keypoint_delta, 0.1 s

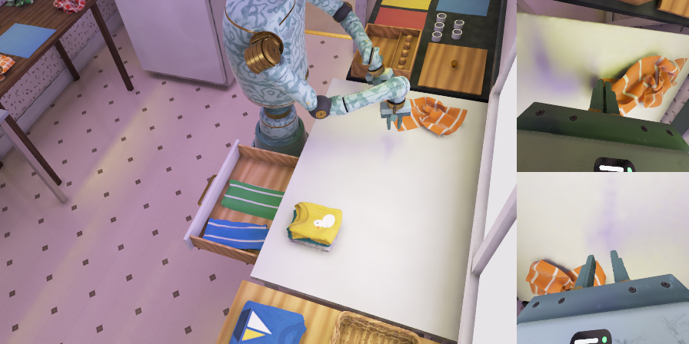R 391 1383 1258, 7 100 -1, -100 7 4, 28. L 411 1434 1502, 39 91 -16, 77 -42 -48, 2. Base. Camera 2279, -9 79 61, 99 11 0

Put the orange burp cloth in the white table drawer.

R500500500 L499500484502497495496501501 B500500517
